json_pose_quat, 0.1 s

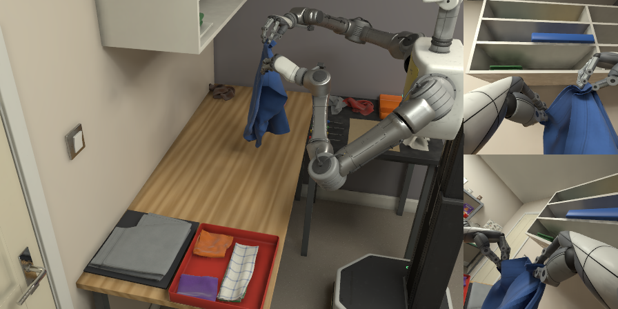R 666 -140 594, 38 66 -65, 32 56 76, 0, tips 17 42 134, 27 56 136, 2 53 135, -11 44 128. L 645 -18 533, 69 -57 -44, -65 -22 -73, 0, tips 18 -46 135, 27 -56 136, 8 -53 134, -11 -51 132. Base. Camera 378 1663 1195, 20 -83 -53, -97 -24 0
{"right": {"position": [0.666, -0.140, 0.594], "rotation": [0.106, 0.232, 0.877, 0.406], "gripper": 0.000, "thumb": [0.017, 0.042, 0.134], "index": [0.027, 0.056, 0.136], "middle": [0.002, 0.053, 0.135], "ring": [-0.011, 0.044, 0.128]}, "left": {"position": [0.645, -0.018, 0.533], "rotation": [0.070, -0.580, 0.620, -0.524], "gripper": 0.000, "thumb": [0.018, -0.046, 0.135], "index": [0.027, -0.056, 0.136], "middle": [0.008, -0.053, 0.134], "ring": [-0.011, -0.051, 0.132]}, "base": [0.000, 0.000, 0.000]}

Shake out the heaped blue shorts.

{"right": {"rotation": [0.107, 0.232, 0.878, 0.406], "thumb": [0.023, 0.084, 0.109], "index": [0.018, 0.028, 0.121], "middle": [0.006, 0.041, 0.128], "ring": [-0.011, 0.047, 0.129]}, "left": {"position": [0.643, -0.012, 0.546], "rotation": [0.101, -0.560, 0.652, -0.502], "thumb": [0.024, -0.092, 0.108], "index": [0.018, -0.029, 0.122], "middle": [0.006, -0.041, 0.128], "ring": [-0.011, -0.051, 0.131]}}
